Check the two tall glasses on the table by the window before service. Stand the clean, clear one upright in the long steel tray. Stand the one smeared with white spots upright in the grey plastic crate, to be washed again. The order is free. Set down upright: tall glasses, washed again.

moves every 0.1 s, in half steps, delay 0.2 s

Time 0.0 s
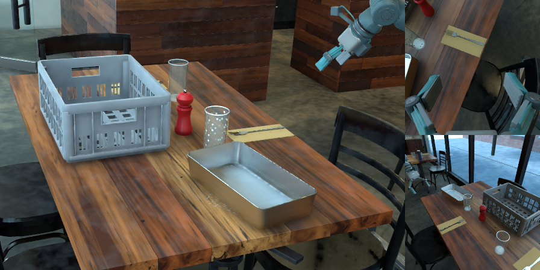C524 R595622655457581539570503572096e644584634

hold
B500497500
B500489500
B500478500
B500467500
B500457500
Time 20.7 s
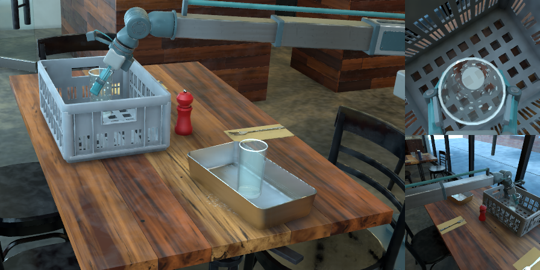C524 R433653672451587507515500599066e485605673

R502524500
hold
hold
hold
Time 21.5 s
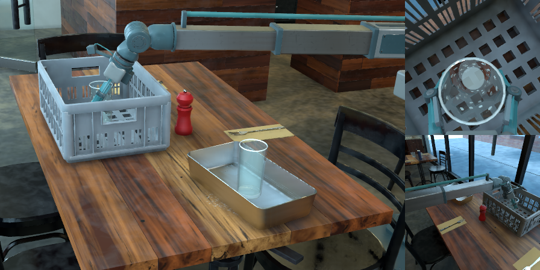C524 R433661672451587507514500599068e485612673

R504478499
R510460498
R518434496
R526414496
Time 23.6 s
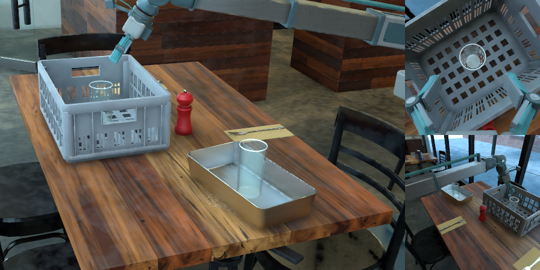C524 R446627670451587507514500599096e498582671

done
